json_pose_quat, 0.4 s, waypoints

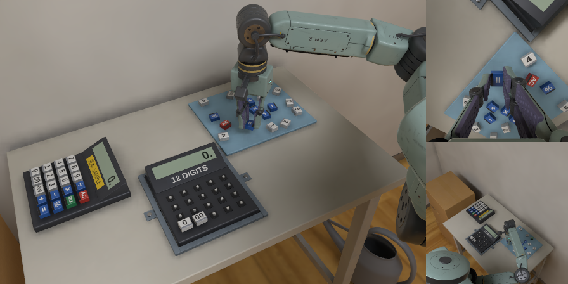R 675 104 887, 0 0 -100, 71 70 0, 20. Base. Camera -9 459 1510, 70 -26 -67, -38 -92 -4
{"arm": {"position": [0.675, 0.104, 0.887], "rotation": [0.002, 0.385, 0.923, 0.001], "gripper": 0.020}, "base": [0.000, 0.000, 0.000]}

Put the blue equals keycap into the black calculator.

{"arm": {"position": [0.541, 0.186, 0.893], "rotation": [0.001, 0.603, 0.797, 0.000], "gripper": 0.015}}
